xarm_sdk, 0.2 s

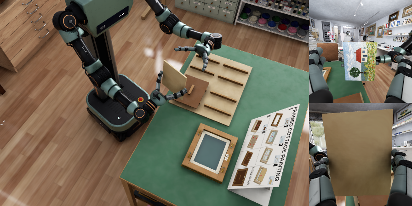R 584 -16 1005, 4 95 30, 100 -3 -5, 126, tips 0 -84 140, 12 78 144, -12 80 143. L 583 103 1082, 1 -98 19, -100 0 1, 126, tips 0 91 135, 12 -90 136, -12 -90 136. Base. Camera 1137 -702 2153, -39 38 -84, 72 69 -2
right.set_servo_cartesian([584.0, -16.5, 1004.9, -10.1, -72.2, -82.1])
right.set_gripper_position(850)
right.move_thumb(0.0, -84.3, 140.3)
right.move_index(11.5, 78.1, 144.1)
right.move_middle(-11.5, 80.0, 142.9)
left.set_servo_cartesian([583.3, 103.1, 1081.6, 2.0, -79.0, 88.3])
left.set_gripper_position(850)
left.move_thumb(0.0, 91.2, 135.0)
left.move_index(11.5, -89.9, 136.4)
left.move_middle(-11.5, -89.9, 136.4)
base.move(0.0, 0.0, 0.0)

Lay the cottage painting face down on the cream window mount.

right.set_servo_cartesian([582.8, -58.8, 1004.2, -33.5, -78.5, -61.6])
right.move_thumb(0.0, -74.9, 144.6)
right.move_index(11.5, 68.1, 148.1)
right.move_middle(-11.5, 76.8, 144.2)
left.set_servo_cartesian([583.0, 103.1, 1081.9, 2.0, -79.0, 88.2])
left.move_thumb(0.0, 90.9, 134.5)
left.move_index(11.5, -89.3, 136.5)
left.move_middle(-11.5, -89.8, 136.4)
base.move(0.1, -0.1, 0.0)
